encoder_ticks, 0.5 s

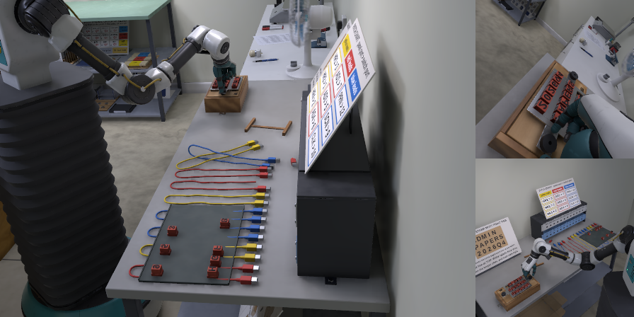R joints 30 19 87 41 -87 -36, 559 -291 931, 0 -1 -100, 77 63 -1, 19, tips 15 23 124, 15 71 125, 6 43 74, -10 40 66, -22 40 59. Torso joints 403. Base. Camera -581 -1591 1570, 59 65 -48, 71 -70 -7
2395,2266,3034,2512,1056,1638,19,15,23,124,15,71,125,6,43,74,-10,40,66,-22,40,59,403,0,0,2048

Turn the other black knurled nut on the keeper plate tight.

2600,2255,2699,2626,851,1096,19,16,24,124,15,70,125,6,43,74,-10,40,66,-21,39,59,403,0,0,2048
